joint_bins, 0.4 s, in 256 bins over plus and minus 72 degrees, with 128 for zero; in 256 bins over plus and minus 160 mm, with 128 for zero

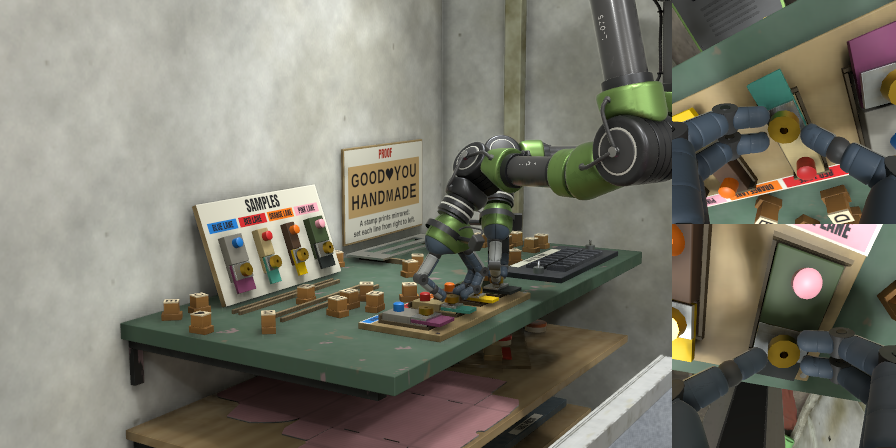R joints -34 -10 100 36 -83 100, 320 9 37, 3 -6 -100, 38 -92 7, 24, tips 0 -22 128, 12 19 130, -12 20 130. L joints -22 -23 111 -37 -83 -94, 319 189 38, -2 -5 -100, 47 88 -6, 23, tips 0 21 128, 12 -20 130, -12 -18 130. Torso joints 816. Base. Camera -468 1648 435, 57 -81 -16, -82 -58 -1

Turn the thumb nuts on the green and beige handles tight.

125 136 120 121 99 86 35 128 129 129 128 124 128 128 124 128 132 135 122 137 99 169 33 128 125 130 128 132 128 128 132 129 128 128 128 128
